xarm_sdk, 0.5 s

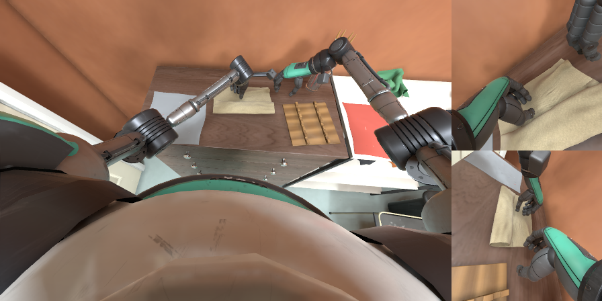R 588 -166 216, 0 0 -100, 30 95 0, 44, tips 15 17 124, 21 76 125, 4 76 125, -12 77 121, -28 79 109. L 580 17 179, -6 -1 -100, -99 -11 6, 17, tips 15 -31 124, 21 -62 125, 4 -63 125, -13 -63 121, -28 -65 109. Base. Head 9 66. Camera 72 9 720, 38 6 -92, 15 -99 0
right.set_servo_cartesian([587.7, -165.7, 216.1, 179.8, 0.1, 162.6])
right.set_gripper_position(392)
right.move_thumb(15.0, 16.8, 124.4)
right.move_index(21.1, 76.2, 125.2)
right.move_middle(4.4, 76.0, 125.2)
right.move_ring(-12.4, 76.6, 121.3)
right.move_little(-27.8, 78.6, 109.1)
left.set_servo_cartesian([580.0, 17.3, 178.9, 176.4, 0.0, -83.6])
left.set_gripper_position(147)
left.move_thumb(15.2, -31.0, 124.4)
left.move_index(21.1, -62.5, 125.0)
left.move_middle(3.7, -62.8, 125.2)
left.move_ring(-12.5, -62.8, 121.3)
left.move_little(-28.0, -65.1, 109.2)
base.move(0.0, 0.0, 0.0)
head.move(8.6, 65.8)

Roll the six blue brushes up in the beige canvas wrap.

right.set_servo_cartesian([587.6, -165.8, 216.1, 179.8, 0.1, 162.6])
right.set_gripper_position(395)
right.move_thumb(15.1, 17.1, 123.6)
right.move_index(21.1, 76.3, 125.1)
right.move_middle(4.4, 75.9, 125.2)
right.move_ring(-12.4, 76.8, 121.3)
right.move_little(-27.7, 78.8, 109.1)
left.set_servo_cartesian([581.2, 16.7, 166.7, 175.9, 0.0, -83.6])
left.set_gripper_position(146)
left.move_index(21.1, -62.9, 125.2)
left.move_middle(3.7, -62.7, 125.2)
left.move_ring(-12.6, -62.7, 121.1)
base.move(0.0, 0.2, 0.0)
head.move(8.5, 65.7)
